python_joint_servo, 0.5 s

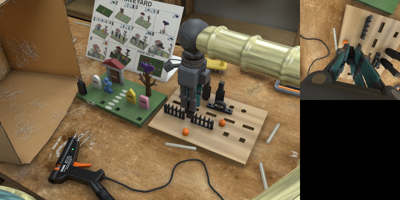R joints 122 58 62 113 -74 -84 -13, 668 -300 142, -1 0 -100, 90 -44 -1, 15. Torso joints 588. Base. Camera -54 -280 782, 74 11 -66, 11 -99 -4
arm.servo_j([2.134, 1.010, 1.087, 1.972, -1.299, -1.471, -0.235])
arm.gripper.move(0.015)
torso.move(0.588)
base.move(0.000, 0.000, 0.000)

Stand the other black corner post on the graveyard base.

arm.servo_j([2.080, 0.804, 1.130, 1.929, -1.265, -1.394, -0.066])
arm.gripper.move(0.008)
